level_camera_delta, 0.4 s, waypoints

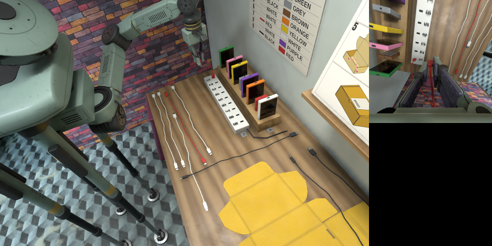R -56 583 847, 0 100 1, -88 0 -48, 11. Base. Camera 798, -16 75 64, 98 20 0

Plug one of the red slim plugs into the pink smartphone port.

R547453580503523502491 B500500500
